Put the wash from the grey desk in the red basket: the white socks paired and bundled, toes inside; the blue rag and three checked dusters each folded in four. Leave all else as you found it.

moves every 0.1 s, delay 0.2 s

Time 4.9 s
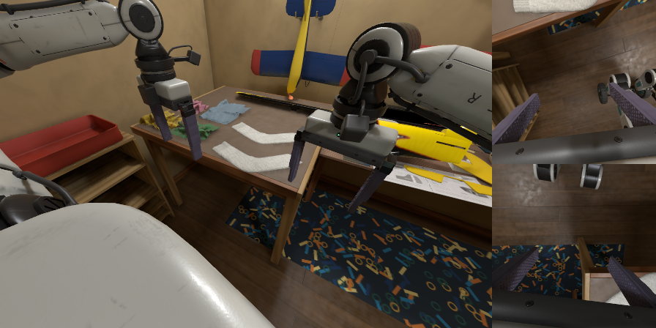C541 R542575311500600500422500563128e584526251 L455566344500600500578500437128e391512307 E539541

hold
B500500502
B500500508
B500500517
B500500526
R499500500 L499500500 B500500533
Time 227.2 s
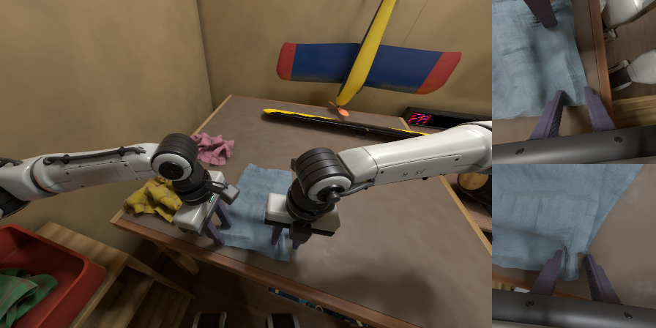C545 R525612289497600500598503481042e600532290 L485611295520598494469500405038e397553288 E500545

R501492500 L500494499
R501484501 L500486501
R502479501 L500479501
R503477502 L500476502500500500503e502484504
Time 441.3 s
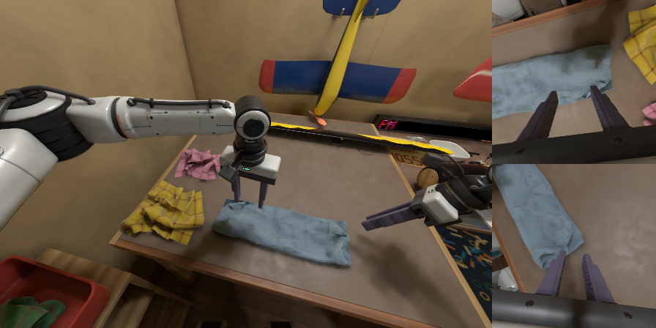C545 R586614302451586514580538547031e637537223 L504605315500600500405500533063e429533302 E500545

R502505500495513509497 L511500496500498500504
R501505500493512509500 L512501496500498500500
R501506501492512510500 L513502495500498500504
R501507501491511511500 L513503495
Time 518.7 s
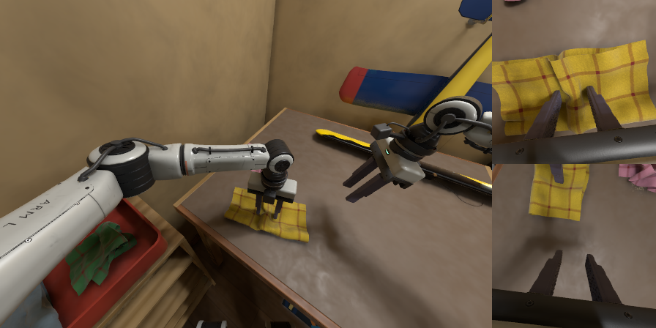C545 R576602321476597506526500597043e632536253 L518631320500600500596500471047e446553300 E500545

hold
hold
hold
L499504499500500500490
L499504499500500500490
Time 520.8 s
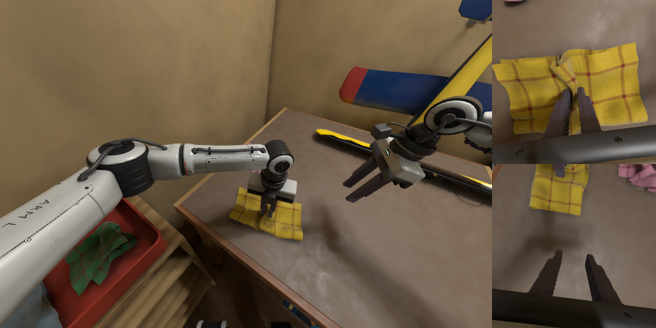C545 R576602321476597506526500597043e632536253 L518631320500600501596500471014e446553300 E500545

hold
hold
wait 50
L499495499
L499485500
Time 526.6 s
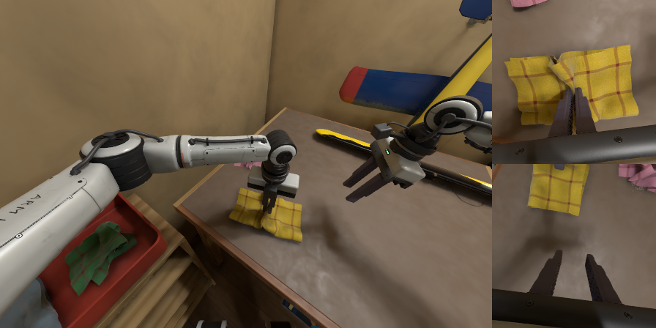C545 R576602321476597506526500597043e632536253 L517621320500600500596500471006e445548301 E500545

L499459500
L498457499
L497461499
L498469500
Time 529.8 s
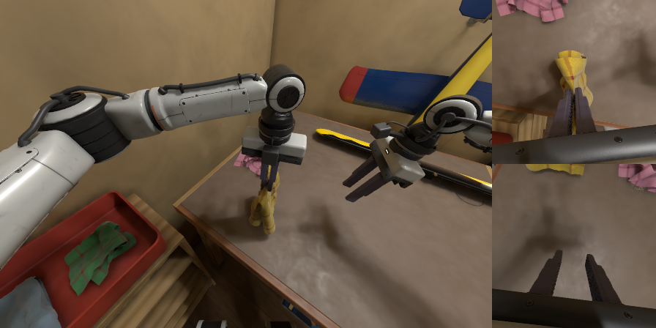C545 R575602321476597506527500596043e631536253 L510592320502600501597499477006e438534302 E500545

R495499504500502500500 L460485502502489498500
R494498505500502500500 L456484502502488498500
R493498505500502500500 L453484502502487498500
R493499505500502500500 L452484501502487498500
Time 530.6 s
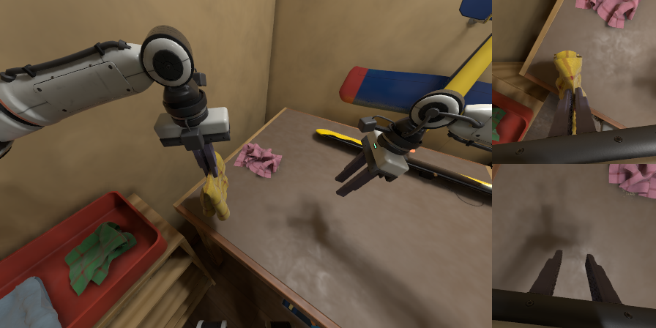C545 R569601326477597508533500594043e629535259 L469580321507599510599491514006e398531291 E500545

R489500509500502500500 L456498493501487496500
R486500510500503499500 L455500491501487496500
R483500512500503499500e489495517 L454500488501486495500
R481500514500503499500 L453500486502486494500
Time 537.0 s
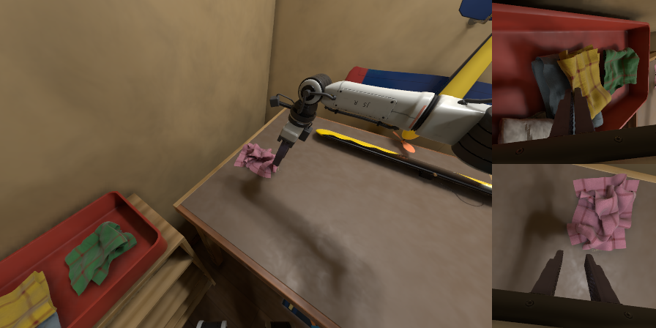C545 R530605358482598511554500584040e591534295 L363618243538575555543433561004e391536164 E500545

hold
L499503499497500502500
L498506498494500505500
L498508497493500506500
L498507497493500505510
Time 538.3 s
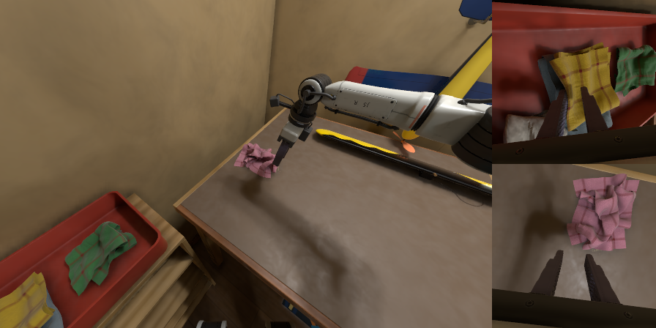C545 R530605358482598511554500584040e591534295 L362621242531583545548445568026e390530165 E500545

L489484487493500505500
L489482487492500506500
L492482492491500506500
L496482499490501507504
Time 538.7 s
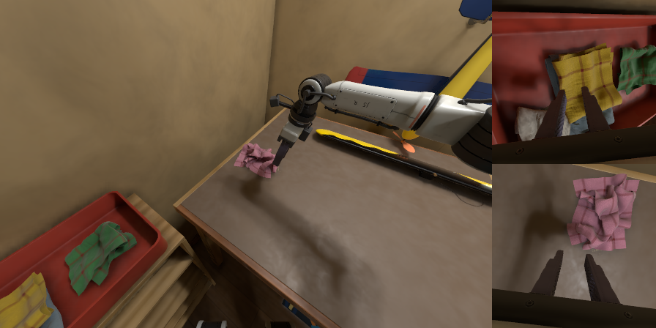C545 R530605358482598511554500584040e591534295 L358614237525589537551455573029e391522166 E500545

L501483507489504509500
L505483514488507510500
L508484518488509510500
L511484520490510510505
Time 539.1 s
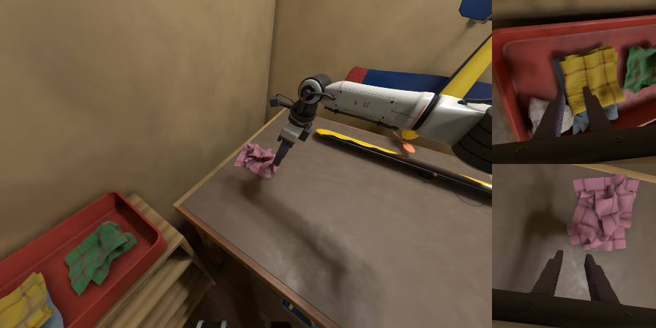C545 R530605358483598511554500584040e591534295 L358606239514597520560475576033e389509172 E500545

L515483523493511508500
L519483526495512506503
L525483530495513504500
L529483533496513503503
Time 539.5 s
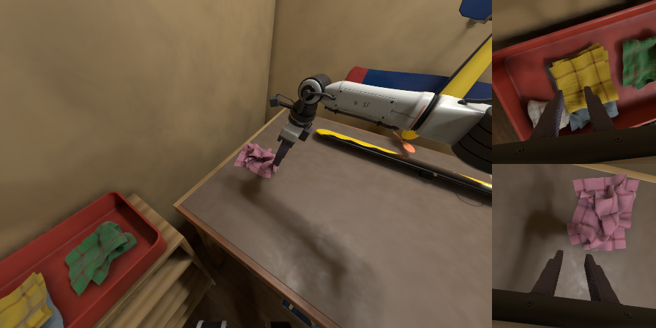C545 R530605358483598511554500584040e591534295 L363599248504600507573492568041e386500181 E500545

L527486531497512502500
L521489525498510501500
L512494514500506500500
L504498504
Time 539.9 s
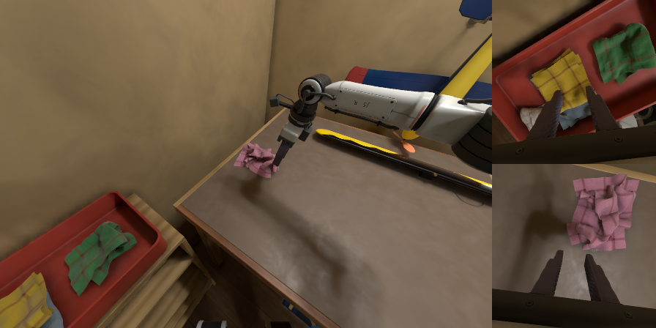C545 R530605358483598511554500584040e591534295 L376592262500600499586501552044e379499192 E500545

hold
L500500500500500500500
hold
hold
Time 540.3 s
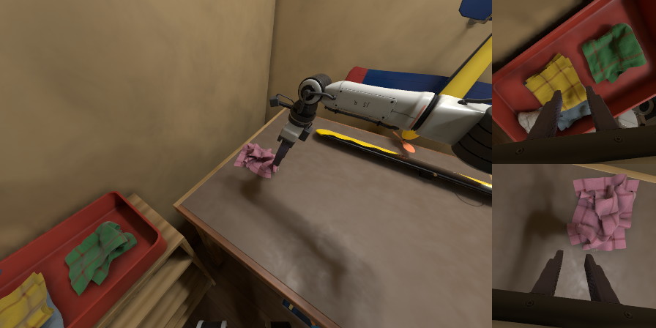C545 R530604358482598511554500584040e591534295 L377592263500600500587500550044e379499192 E500545

L509506502500501500500
L519512505500503500500
L526517508500504500500
L530520509500504500497
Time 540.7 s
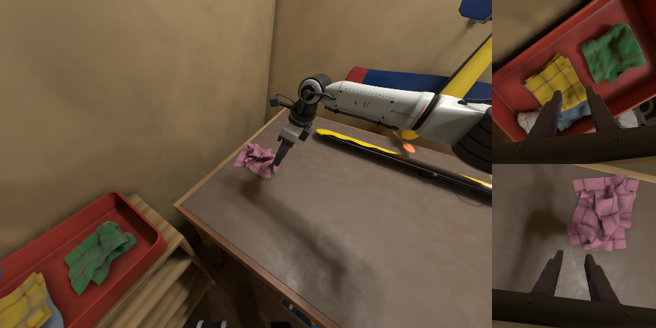C545 R530604358482598511554500584040e591534295 L380593264500600500587501549044e378500195 E500545

L529523509
L526525507500502499496
L522528506
L518532506
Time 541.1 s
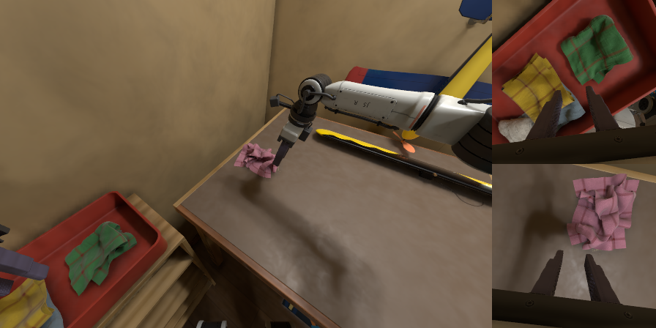C545 R530605358483598511554500584040e591534295 L392603268499600499589501545040e372504205 E500545

L514531505
L511526503
L506515502501500500497
L502504501501500500497
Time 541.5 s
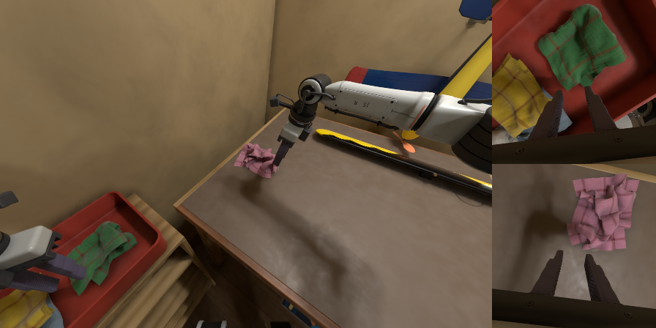C545 R530605358483598511554500584040e591534295 L400618270500600499590500544040e366513215 E500545

L500500500
hold
hold
hold
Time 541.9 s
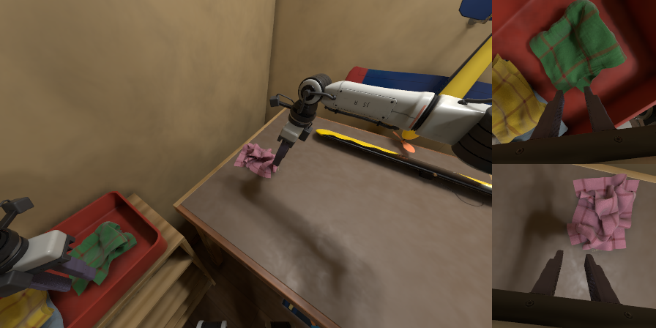C545 R530605358482598511554500584040e591534295 L400619270500600500590500544037e366513215 E500545

L501505500500492500503
L501510501499484500505
L501514502499485500500
L501515501500489501500
L501515500500494500500
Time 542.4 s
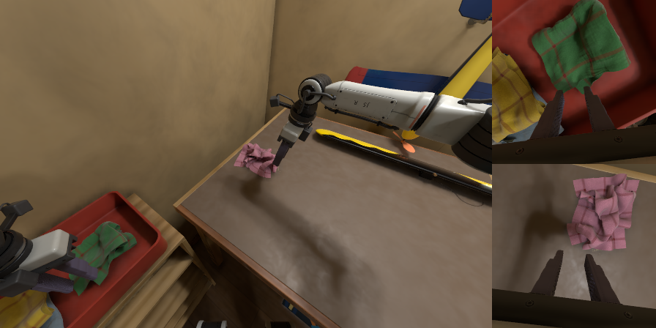C545 R530605358482598511554500584040e591534295 L401622271500600500582500557037e364517218 E500545

L501515500500498500500
L500513500
L500511500
L500506500
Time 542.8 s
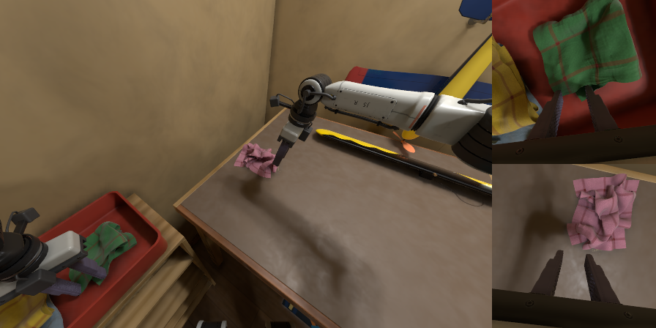C545 R530605358482598511554500584040e591534295 L401629271500600499578501563042e363521221 E500545

hold
hold
hold
hold
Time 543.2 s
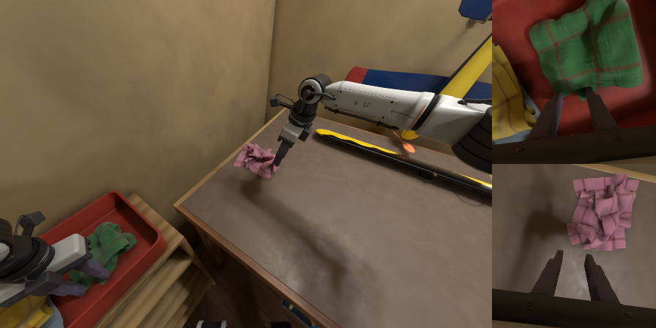C545 R530605358482598511554500584040e591534295 L401630271499600500578501563042e363522221 E500545

hold
L500502500500500499492
hold
hold
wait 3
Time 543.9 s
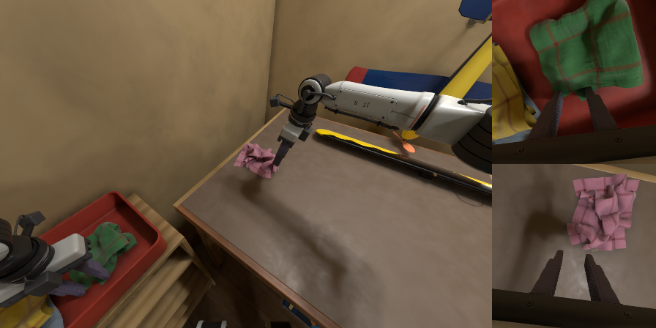C545 R530605358482598511554500584040e591534295 L401630271499600500577501563034e363522221 E500545

L501502500500500499494
hold
hold
hold
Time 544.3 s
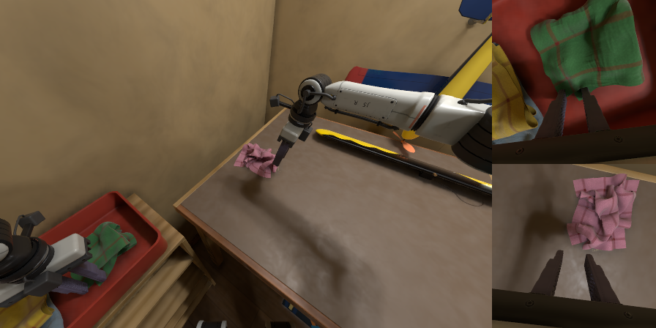C545 R530605358482598511554500584040e591534295 L401630271499600500577501563028e363522221 E500545

L501502500500501500493
hold
L501502500500500499500
hold
L501502500500500499493
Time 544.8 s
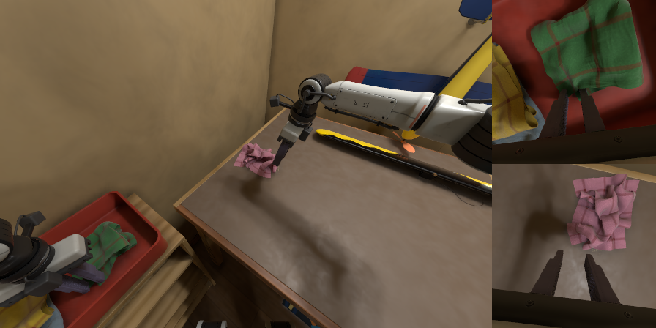C545 R530605358482598511554500584040e591534295 L401630271499600500577501563022e363522221 E500545

hold
hold
hold
L501502500500501499494
hold
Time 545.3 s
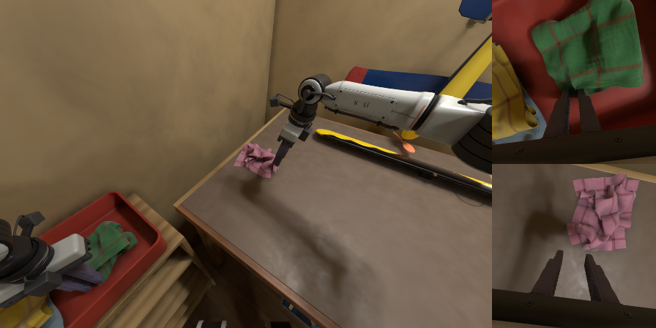C545 R530605358482598511554500584040e591534295 L401630271499600500577501563015e363522221 E500545

hold
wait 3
L501499499500500500504
L502493499
L503487499500500499508
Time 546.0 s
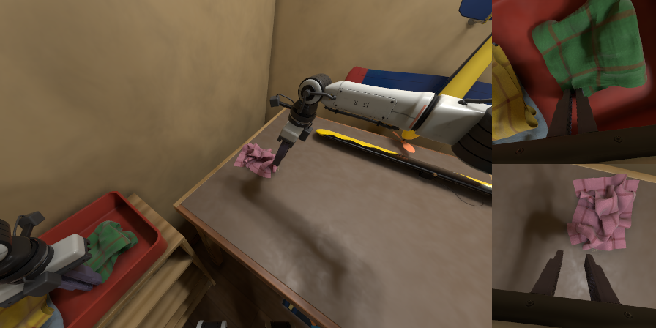C545 R530605358482598511554500584040e591534295 L401630271499600500578501563008e363521221 E500545

L502484499
L501483500500501500506
L500484503500504500500
L500485506500507500505
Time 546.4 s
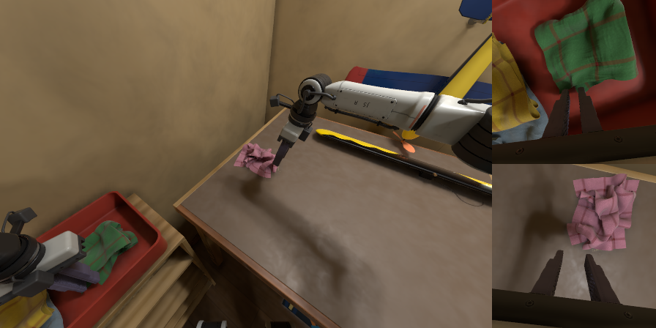C545 R530604358482598511554500584040e591534295 L402622271500600500579500562022e364517218 E500545

L498485508500510500500
L498485510500513500506
L498485512500516500500
L498486513500517500506e498511503
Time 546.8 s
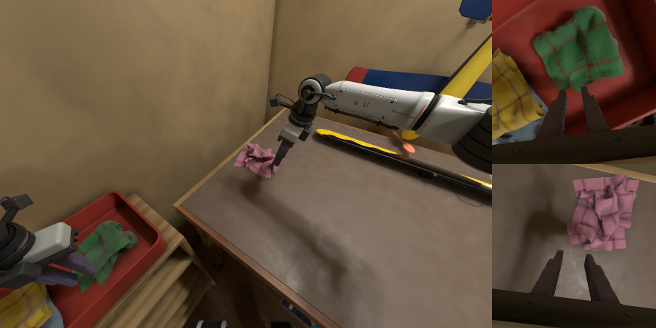C545 R530604358482598511554500584040e591534295 L401616274500600500588500547033e365516217 E500545

L498487514500517500500
L498488514500517500505
L498489512500515500500
L499490511500513500506
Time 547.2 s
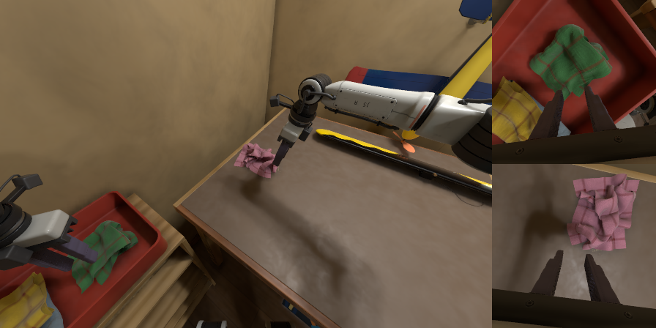C545 R530604358482598511554500584040e591534295 L400610280500600500597500526044e363520219 E500545

L499492509500511500500
L499495505500507500500
L499497502500503500500
hold
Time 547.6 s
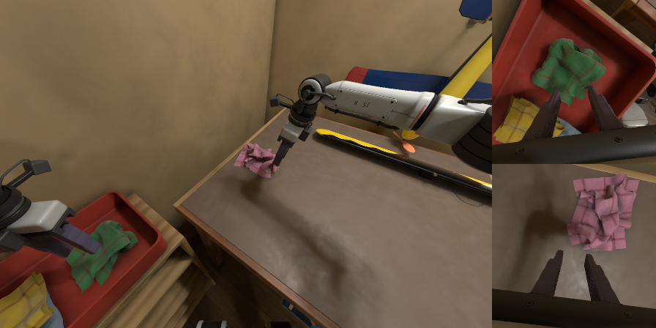C545 R530605358482598511554500584040e591534295 L400607283500600500600500510050e363523220 E500545

hold
hold
L499502498500503500497
L497504496500507500496
L496504494500510501500
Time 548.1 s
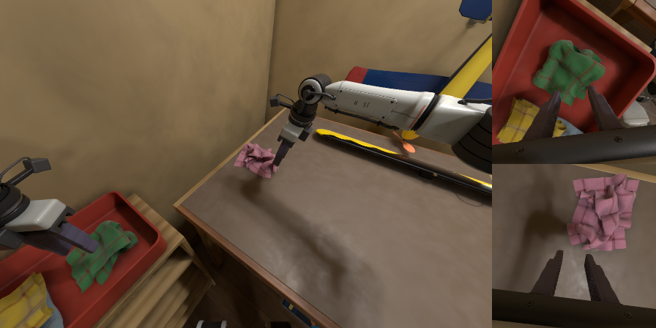C545 R530604358482598511554500584040e591534295 L400607283500600500600500507050e363523220 E500545

L496504493500512500500
L495505492500514500500
L495506492500515500496
L495506491500515500500
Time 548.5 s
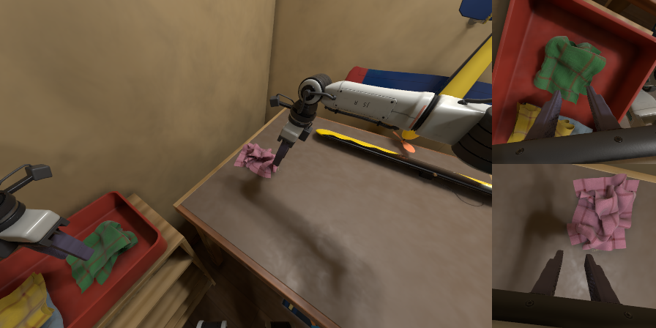C545 R530605358482598511554500584040e591534295 L398609280500600500599500489046e364519217 E500545

L494507491500516500500
L494508491500517500500
L494510490500517500496
L494511491500516500500
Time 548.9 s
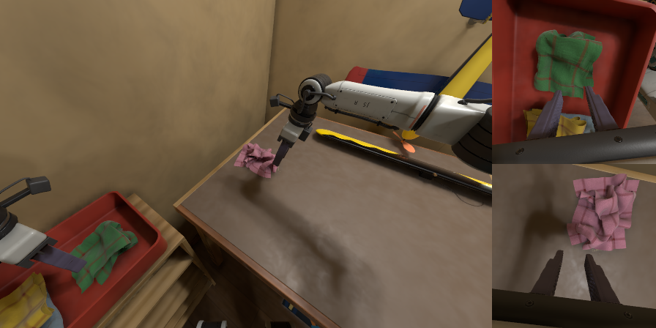C545 R530605358482598511554500584040e591534295 L395613276500600500592500461038e365515215 E500545

L495512492500516500500
L494519492500516500500
L495524493500514500500
L497516496500509500500
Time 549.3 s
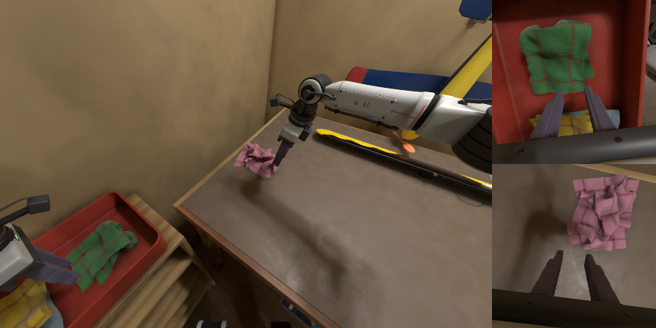C545 R530604358482598511554500584040e591534295 L393620272500600500580500440038e366513214 E500545

hold
hold
hold
L500509501
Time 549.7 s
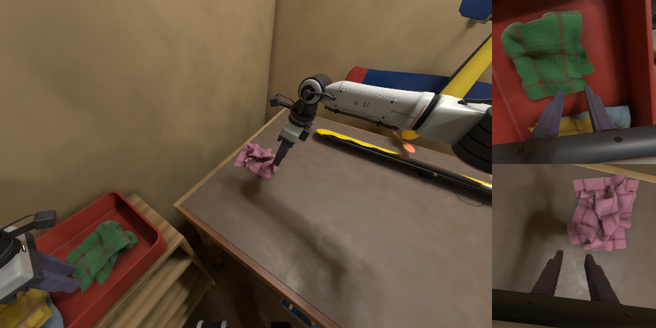C545 R530604358482598511554500584040e591534295 L392623271500600500577500436038e365514215 E500545

L500517501
L501520501
L501518502
L500511501
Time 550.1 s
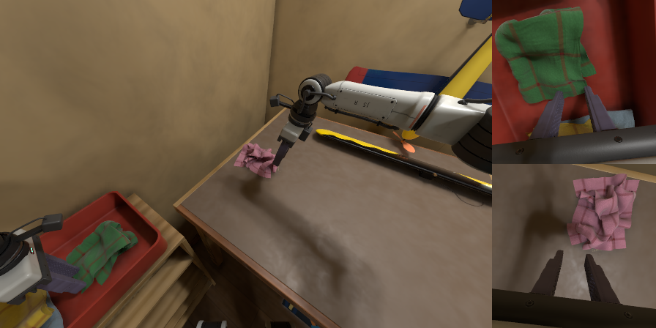C545 R530604358482598511554500584040e591534295 L392630272500600500577500436038e364517218 E500545

L500506499500500500497
R499501501500501500500
hold
R500500501500500500500 L500506499498500500490
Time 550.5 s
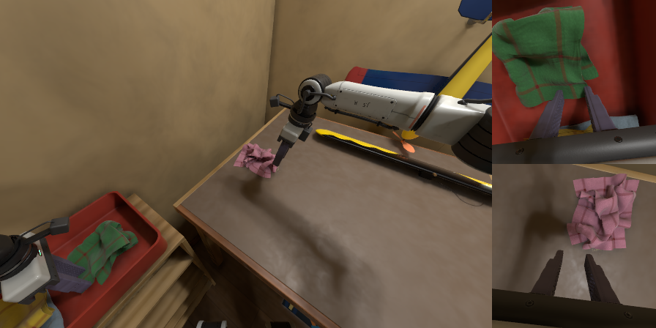C545 R530605359482598511554500584040e591534295 L392630273499600501577501436037e364518218 E500545

hold
R499500500 L502506498498500499509
hold
hold
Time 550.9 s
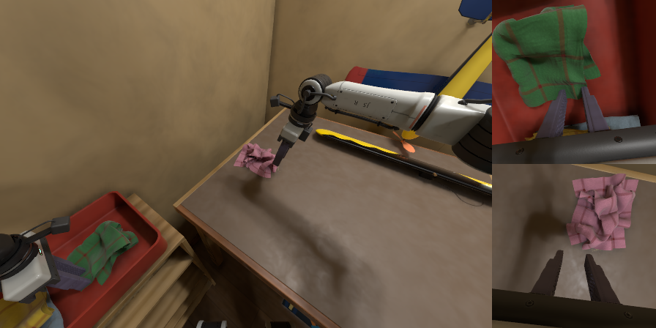C545 R530605358482598511554500584040e591534295 L392630273499600501577502436027e363519219 E500545

hold
hold
L500506499499500499500
hold
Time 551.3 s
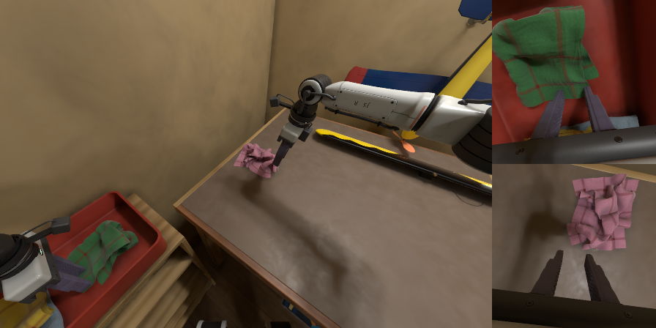C545 R530605358482598511554500584040e591534295 L392630273499600501577501436036e363519219 E500545

L500506499499500499490
L500506499498500499490
L500506499498500499490
hold
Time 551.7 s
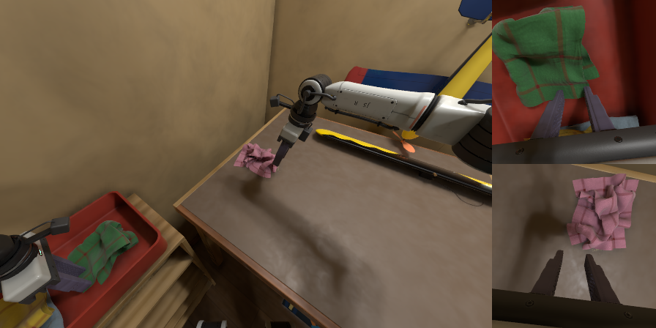C545 R530605358482598511554500584040e591534295 L392630273499600501577501436036e363519219 E500545

L501506498498500499490
L501506497498500499490
L501506497498500499491
L502506497499500499491
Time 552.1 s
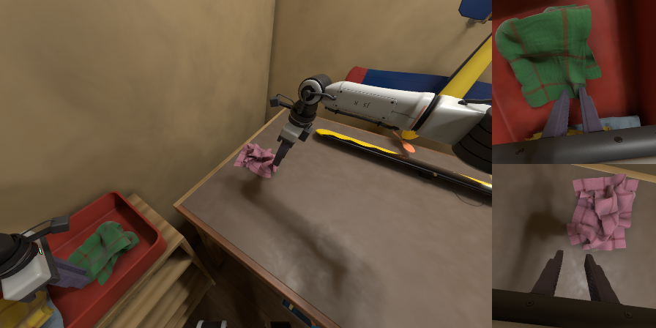C545 R530605358482598511554500584040e591534295 L392630273499600501577501436010e363519219 E500545

L502506497499500499495
L502506497498500500495
hold
hold
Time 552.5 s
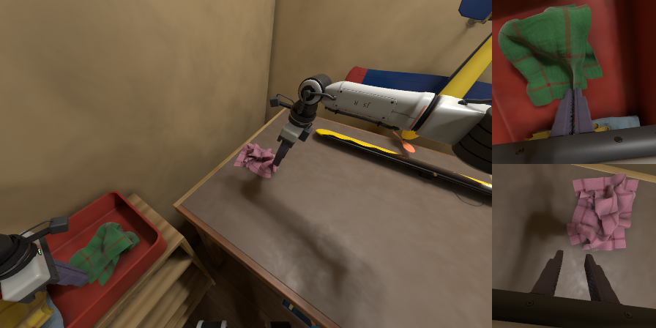C545 R530605358482598511554500584040e591534295 L392630273499600501577502436003e363519219 E500545

hold
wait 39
L499497498
L498486499
L497475502
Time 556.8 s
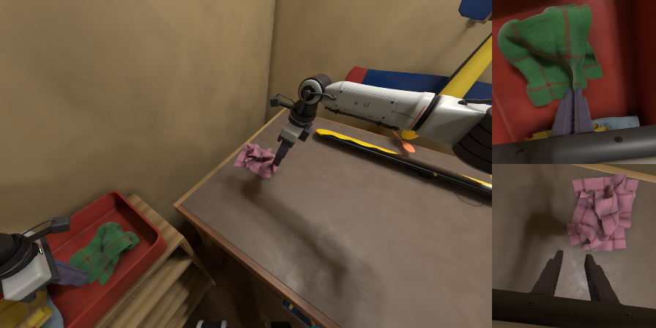C545 R530605358482598511554500584040e591534295 L392628272499600500577501436002e364518218 E500545

L496469503
L496472503
L497478502
L499488501
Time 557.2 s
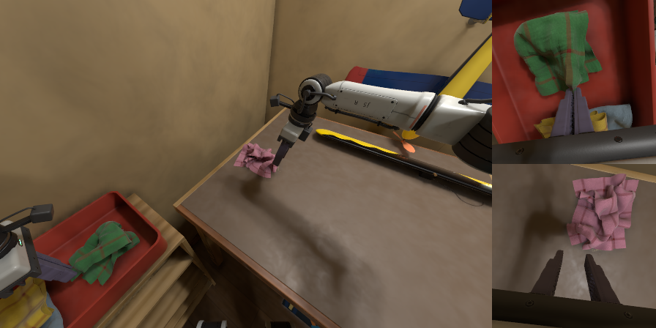C545 R530604358482598511554500584040e591534295 L390617274499600500577501436002e366512214 E500545

L500496500
hold
hold
hold
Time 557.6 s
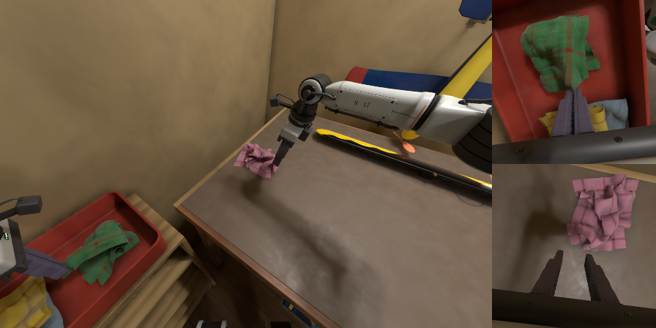C545 R530605358482598511554500584040e591534295 L390614274499600500577500436002e367511212 E500545

hold
L499501500
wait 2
L500501501
hold
L500500500
hold
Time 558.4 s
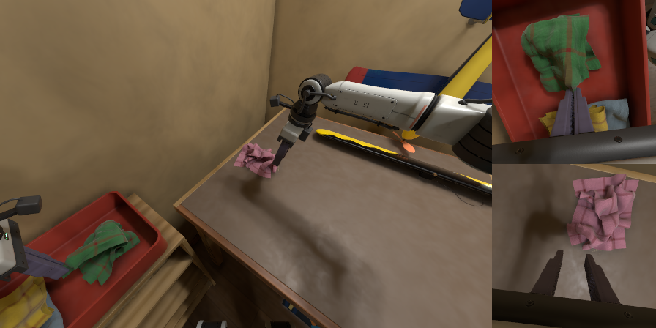C545 R530605358482598511554500584040e591534295 L390614274499600500577500436002e367511213 E500545

R502499499 L501492500501501500500
R505497496 L501479502502503500500
R509494493500500499500 L502465503504504500500e509489480
R512492490499500499500 L503454503505504500500
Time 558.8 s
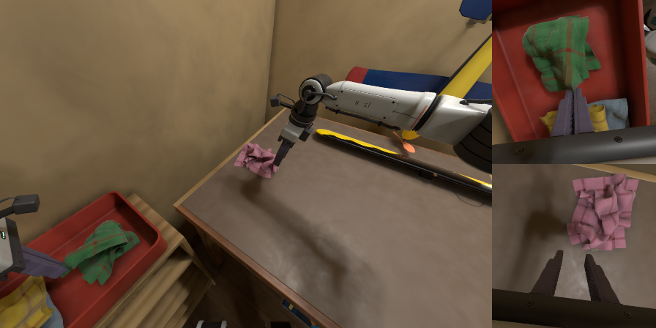C545 R531604358482598511554500584040e593534294 L390610274499600501576501435002e368509210 E500545

R513492488499500499500 L503449504505505500500
R515493488499500498500 L504449505505506500500
R512494491 L503461504504505500500e505504483
L501482502e495517492
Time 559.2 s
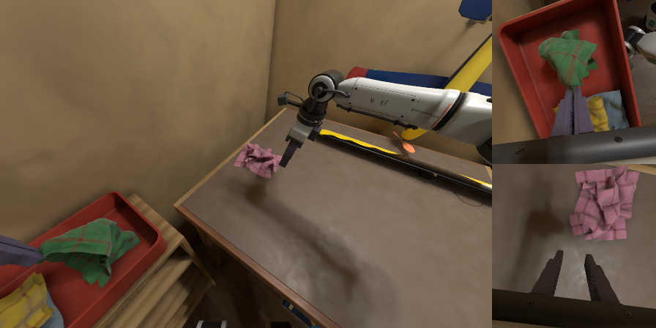C545 R536601353484598510554500584040e598532291 L392588276499600510570507429002e373504199 E500545

L500497501500501499500e490523499
Le490524501
R500501500 L500501501500500500500e491523502
Le492522503
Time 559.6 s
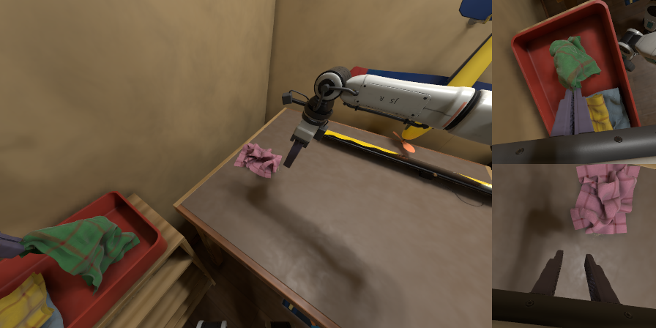C545 R538600352485598510554500584040e599531290 L392583277500599511569508428002e371513197 E500545

Le493520504
R504499497499500500497 L502491502501501500500e494518503
R511496491499500499497 L505473505504504500500e496512502
R517493486499500498500 L509460508507507500500e497508505
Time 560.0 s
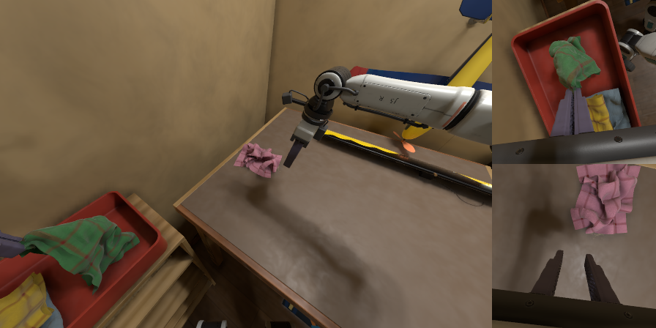C545 R538600351485598509554500584040e600531290 L392582277500599512568509428002e368522198 E500545

R522493483499500498500 L512455511508508500500
R524494482498500497500 L516455514508508499500
R524493481498500497500 L519456515508508499500
R525494480497500497500 L521459516509509499500
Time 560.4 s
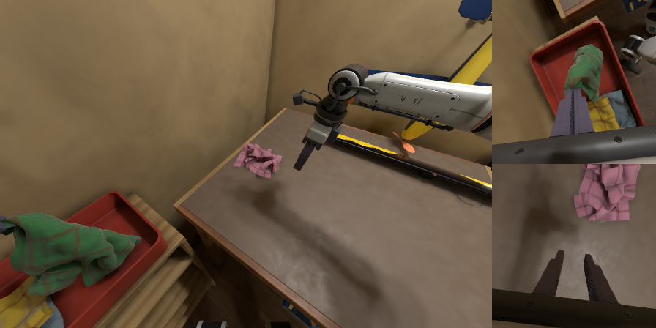C545 R549596343489599508554499584037e607529285 L398561283503597525559519421002e365525203 E500545

R526494480497500497500 L524462517509510499500
R523495482498500498500 L523469515507509499500
R517497486498500498500 L518479513505507498500
R513498489 L514486510503505499500e502512540
